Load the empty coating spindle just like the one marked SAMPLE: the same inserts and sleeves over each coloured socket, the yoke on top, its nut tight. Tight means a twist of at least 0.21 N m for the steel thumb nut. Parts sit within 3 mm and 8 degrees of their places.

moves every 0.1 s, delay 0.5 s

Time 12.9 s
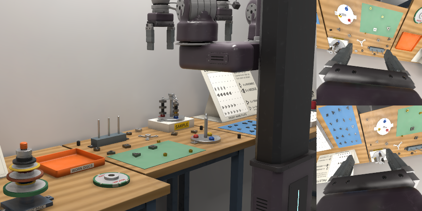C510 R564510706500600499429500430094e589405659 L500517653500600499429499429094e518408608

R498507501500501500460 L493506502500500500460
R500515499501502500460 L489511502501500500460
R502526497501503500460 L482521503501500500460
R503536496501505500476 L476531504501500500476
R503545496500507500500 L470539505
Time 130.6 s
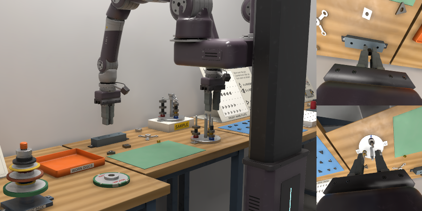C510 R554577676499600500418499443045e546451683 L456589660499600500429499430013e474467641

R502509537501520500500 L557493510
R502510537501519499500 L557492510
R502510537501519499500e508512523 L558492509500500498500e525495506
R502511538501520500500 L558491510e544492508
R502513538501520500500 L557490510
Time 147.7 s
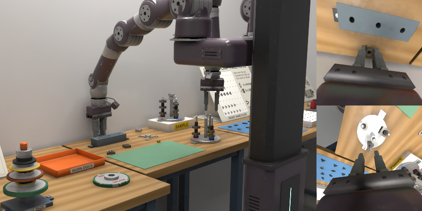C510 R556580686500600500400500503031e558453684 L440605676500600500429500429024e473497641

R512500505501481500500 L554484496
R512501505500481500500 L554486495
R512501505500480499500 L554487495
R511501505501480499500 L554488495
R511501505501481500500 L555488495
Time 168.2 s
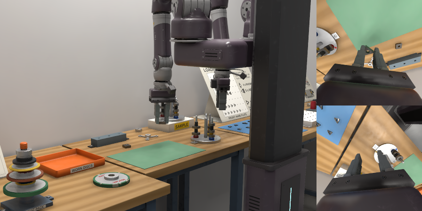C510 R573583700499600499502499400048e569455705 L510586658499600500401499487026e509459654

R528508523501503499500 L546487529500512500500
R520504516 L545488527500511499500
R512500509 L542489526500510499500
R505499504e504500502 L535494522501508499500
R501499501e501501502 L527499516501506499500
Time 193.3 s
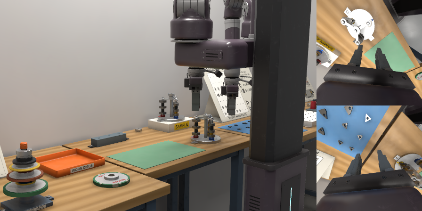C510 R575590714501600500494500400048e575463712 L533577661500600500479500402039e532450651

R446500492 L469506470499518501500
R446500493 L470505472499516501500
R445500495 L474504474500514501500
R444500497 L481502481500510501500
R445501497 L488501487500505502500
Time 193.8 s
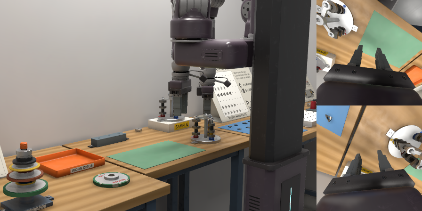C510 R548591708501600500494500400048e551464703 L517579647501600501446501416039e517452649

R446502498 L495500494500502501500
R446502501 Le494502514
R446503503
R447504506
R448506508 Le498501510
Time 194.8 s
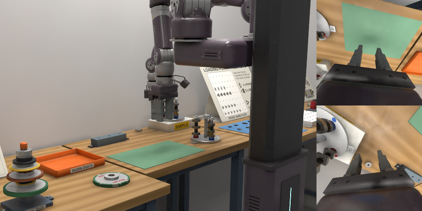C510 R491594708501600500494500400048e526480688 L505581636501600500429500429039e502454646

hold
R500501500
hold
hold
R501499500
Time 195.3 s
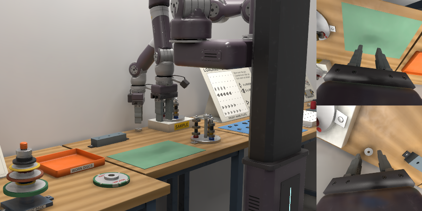C510 R478600712501600500494500400048e524498687 L505581636501600500429501429039e501455648

hold
R502499500
R502499501 L501499500
R502499500
L501500500
hold
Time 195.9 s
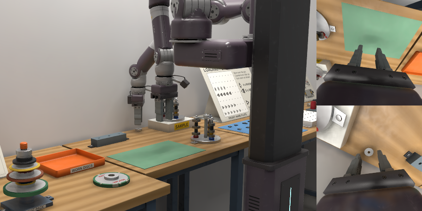C510 R478601713500600500494500400048e524498687 L505581636501600500429501429039e501455648

hold
hold
hold
hold
R501505499
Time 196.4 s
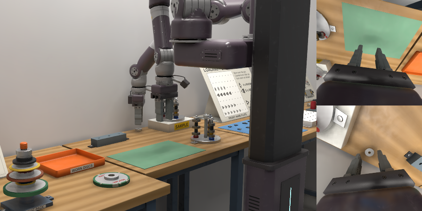C510 R478601713500600500494500400048e524498687 L505581636501600500429501429039e501455648

R501512499
R501515499
R501515500
R501512499
R501508499
R500503499
R501501499
hold
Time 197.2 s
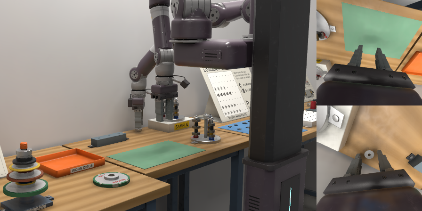C510 R478606713501600500494500400048e526507686 L505581636501600500429501429039e501455648

R501499500
R501499500500500500460
R501499499500500500460
R501499499500500500461
hold
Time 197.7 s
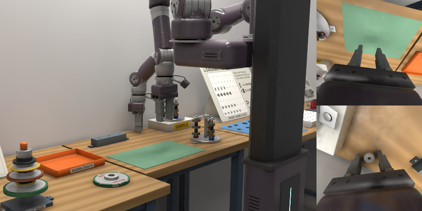C510 R478609713500600500494500400048e527511686 L505581636501600500429501429039e501455648

R502498499
R503492498500499501500
R505485497500498501500
R516478491500493500500
R529474483500488499500
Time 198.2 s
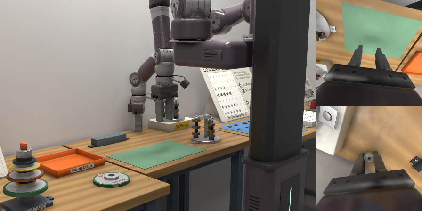C510 R478609713501600500494500400029e527512686 L505581636501600500429501429039e501455648

R539471477500484499500
R544471475500482499500
R545473474499481498500
R544475475499481498500
R543476476500480499500
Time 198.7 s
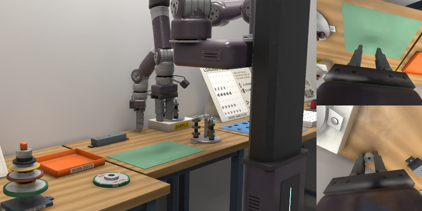C510 R482603711499600500501500400029e525492687 L505581636501600500429501429039e501455648

R542477476500480499500
R542478475499480498500
R543479475499480499500
R544480475500480499500
R545481475500481499500
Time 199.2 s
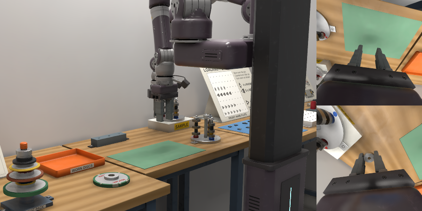C510 R504589698499600500533501406029e530466684 L505581636501600500429501429039e501455648

R546482474500481499500
R545484474500482499500
R540491477500485499500
R532498481500489499500
R519504488499493499500
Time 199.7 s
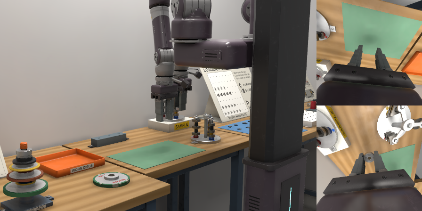C510 R527578685499600500565501424029e538451679 L505581636501600500429501429039e501455648

R508507495
R503506498500499500500
hold
L501499499
Re486501509
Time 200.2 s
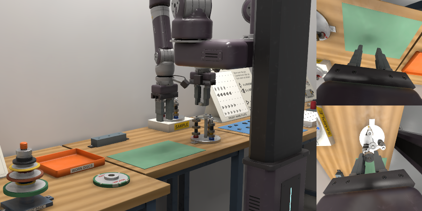C510 R547573674500600500582500443029e543447675 L505581636501600500429501429039e501455648

hold
Re490501507
hold
R501499499
hold
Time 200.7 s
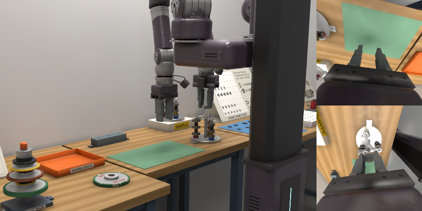C510 R548575673500600500583500445029e541449676 L505581636501600500429500429039e501455648

hold
hold
hold
hold
hold
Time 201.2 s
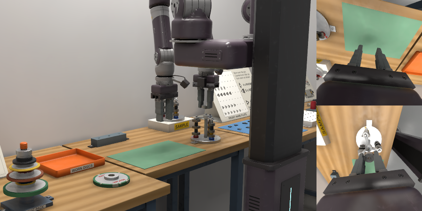C510 R548575673500600500583500445029e540449677 L505581636501600500429500429039e501455648

hold
R500499499
hold
hold
Re491501503
Re493502503
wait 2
R502502501
R504504503
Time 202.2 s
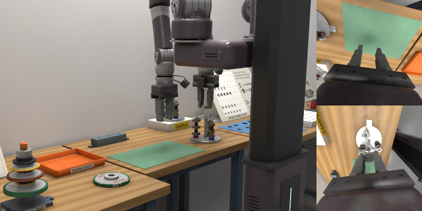C510 R547575673500600500583500445029e540449677 L505581636501600500429500429039e501455648

R504508504
R504511503
R503509502
R502506501
R501504500
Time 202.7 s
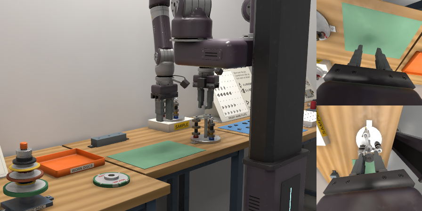C510 R548577674500600500583500445029e539450679 L505581636501600500429501429039e501455648

R501504500
R501502499
hold
hold
R501501499500511500500
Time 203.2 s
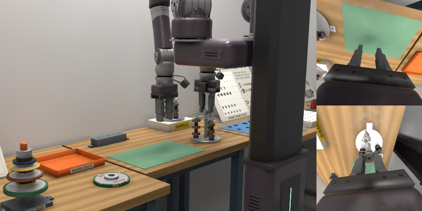C510 R549581675500600500583500445028e538455681 L505581636501600500429501429039e501455648

R501501499500524500500
R501500499500539500500
R501500499500549500500
R501500499500554500500
R501500499500555500500
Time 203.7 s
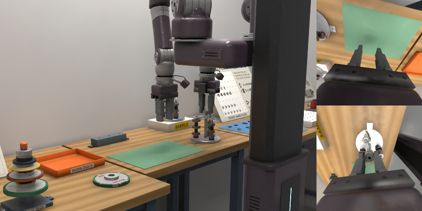C510 R549581675500600500580500440028e538455681 L505581636501600500429501429039e501455648

R501500499500555501500
R501500499500555501500
R501500499499555500500
R501500499499555500500
R501500499500555500500
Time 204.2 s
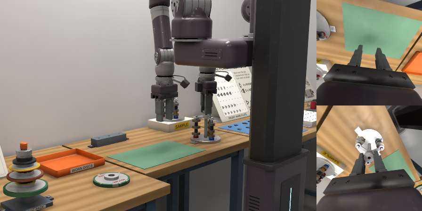C510 R549581675500600500507500400028e538455681 L505581636501600500429501429039e501455648

R501500498500555501500
R501500498499555501500
R501500498499554501500
R501500498499554501500
R501500498500554501500
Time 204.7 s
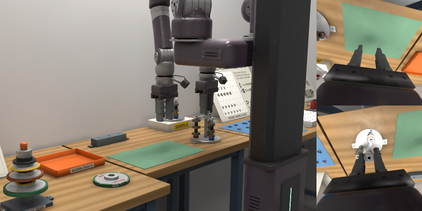C510 R549581676500600500420501441028e538455681 L505581636501600500429500429039e501455648

R501500498500554501500
R501500498499555501500
R501500498499555501500
R501500499500555501500
R501500499500555500500
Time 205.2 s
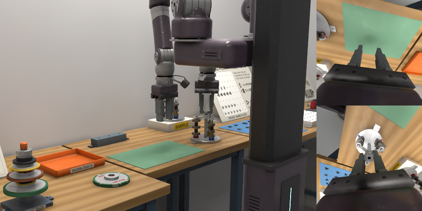C510 R549581676500600500407500536028e538455681 L505581636501600500429500429039e501455648

R501500499500553500500
R501500499500543500500
R501500499500532500500
R501500499500518500500
hold
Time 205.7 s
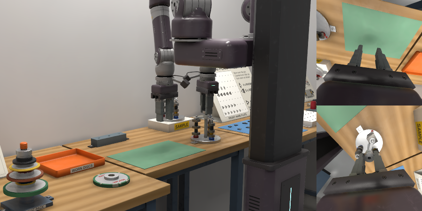C510 R549581675500600500480500598028e538456682 L505581636501600500429501429039e501455648

hold
hold
R501500499500500500510
R501500499500500500509
hold
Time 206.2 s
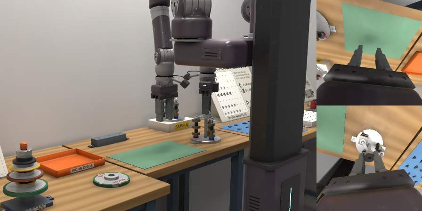C510 R549581675500600500529500596028e538456681 L505581636501600500429501429039e501455648

hold
R500499499500493500500
R500499499500482500500
R500499499500469500500
R500499499500455500500
R500499500500447500500
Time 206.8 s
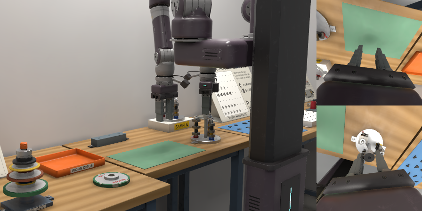C510 R549582675500600500529500596037e538456681 L505581636501600500429500429039e501455648

R501499500501444500500
R501500499501444500500
R501500499500443500500
R500499499500443500500
R500499499500444500500
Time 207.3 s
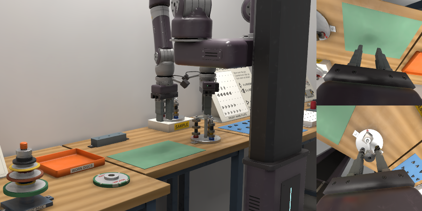C510 R549581675500600500476500597037e538456681 L505581636501600500429500429039e501455648

R501499499500444500500
R501500499500444500500
R501500499501444500500
R500499499501443500500
R500499499500443500500
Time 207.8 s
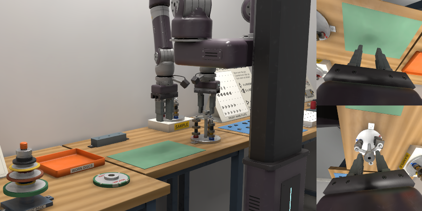C510 R549581675500600500404500529037e538456681 L505581636501600500429501429039e501455648

R501499499500444499500
R501499500501444499500
R501499499501444500500
R501500499500444500500
R501500499500444500500
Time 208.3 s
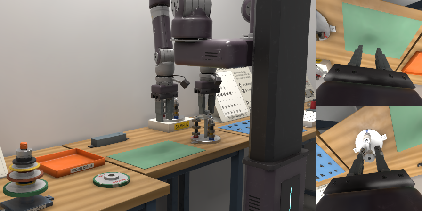C510 R549581675499600500426500432037e539456682 L505581636501600500429500429039e501455648

R500499499501443500500
R500499499501443500500
R501499499501444500500
R501500500500444500500
R501500500500444500500
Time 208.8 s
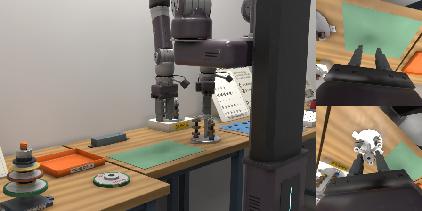C510 R549582675500600499520499402037e539456682 L505581636501600500429501429039e501455648

R500499499501444500500
R500499499501444500500
R501499499501443500500
R501499499500449500500
R500499499500461500500
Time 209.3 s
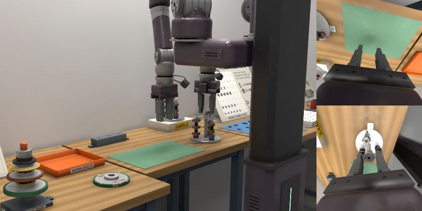C510 R549582675500600499595500468037e539456682 L505581636501600500429501429039e501455648

R500500499500475500500
hold
hold
R501499500500500500500
R501499500500500500463
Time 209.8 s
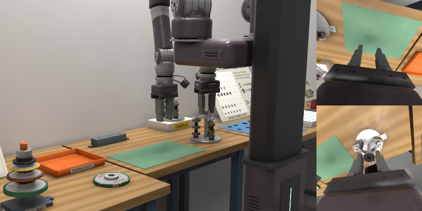C510 R549581675500600500580500560037e539455681 L505581636501600500429501429039e501455648

hold
hold
hold
R501499499500506500500
R501499499500517500500
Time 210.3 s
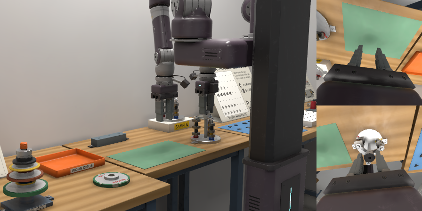C510 R549581675500600500570500572037e539456681 L505581636501600500429501429039e501455648

R501500499500532500500
R501500499500546500500
R501500499500553500500
R501500499500556500500
R501499499500556500500
